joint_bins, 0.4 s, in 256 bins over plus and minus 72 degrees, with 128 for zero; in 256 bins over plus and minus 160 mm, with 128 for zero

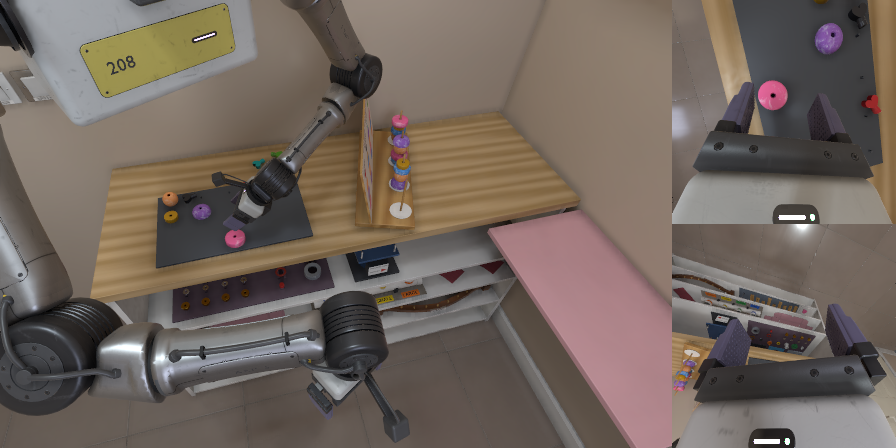R joints 43 14 -63 82 44 -93 55, 506 -43 1081, 0 0 -100, 0 -100 0, 94. L joints -3 39 -81 111 46 -53 104, -14 74 950, -49 -45 -74, -68 74 0, 67. Torso joints 662. Base. Camera 630 -195 1679, -46 45 -76, 69 73 1

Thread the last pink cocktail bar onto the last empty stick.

128 128 128 128 128 128 128 255 127 122 127 120 127 130 127 181 128 128 128 128
